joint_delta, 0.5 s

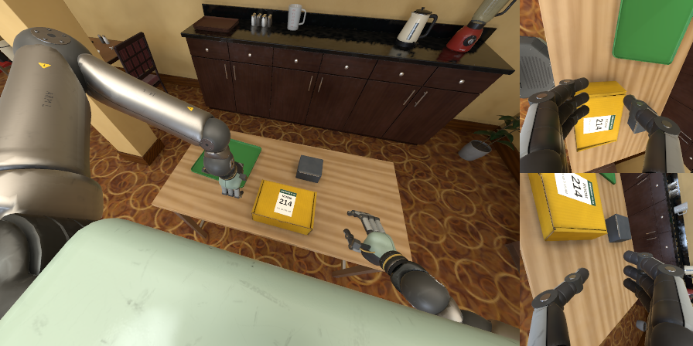R joints 41 86 -111 141 34 -27 70, 378 -233 218, 73 36 -59, 66 -13 74, 50, tips 0 -35 145, 23 33 147, 0 33 146, -23 32 146. L joints 105 41 -125 134 -63 -27 -3, 426 191 225, 31 -1 -95, 95 0 31, 49, tips 0 34 145, 23 -33 147, 0 -33 147, -23 -33 146. Torso joints 865. Base. Head 16 56. Camera 121 20 799, 54 15 -83, 27 -96 0

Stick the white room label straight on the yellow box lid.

R500499500500501499499499t500500500i500500500m500500500r500500500 L503512499502501502489501t500499500i500500500m500499500r500500500 B500500500
